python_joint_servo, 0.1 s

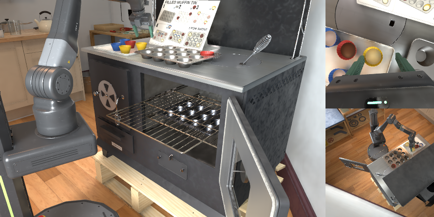R joints -39 39 57 -1 60 2, 628 379 1091, 33 25 -91, 62 -79 0, 82. Torso joints 431. Base. Camera -34 -954 1294, 46 79 -40, 86 -51 0
arm.servo_j([-0.689, 0.677, 0.988, -0.016, 1.047, 0.029])
arm.gripper.move(0.082)
torso.move(0.431)
base.move(0.000, 0.000, 0.000)

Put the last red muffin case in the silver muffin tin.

arm.servo_j([-0.760, 0.708, 0.934, -0.007, 1.073, 0.007])
